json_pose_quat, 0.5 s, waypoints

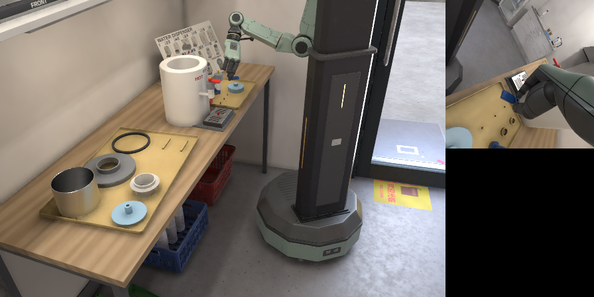R 209 390 941, 6 28 -96, -98 21 0, 1, tips 19 42 148, 22 72 150, 8 52 78, -13 50 70. Base. Camera -1500 841 1683, 81 -19 -55, -25 -97 -4
{"arm": {"position": [0.209, 0.390, 0.941], "rotation": [0.109, -0.621, 0.771, 0.091], "gripper": 0.001, "thumb": [0.019, 0.042, 0.148], "index": [0.022, 0.072, 0.150], "middle": [0.008, 0.052, 0.078], "ring": [-0.013, 0.050, 0.070]}, "base": [0.000, 0.000, 0.000]}

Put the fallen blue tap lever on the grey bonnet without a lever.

{"arm": {"position": [0.141, 0.433, 1.054], "rotation": [0.118, -0.507, 0.850, 0.076], "gripper": 0.000, "thumb": [0.021, 0.055, 0.144], "index": [0.024, 0.058, 0.145], "middle": [0.008, 0.055, 0.075], "ring": [-0.013, 0.052, 0.068]}, "base": [0.000, 0.000, 0.001]}
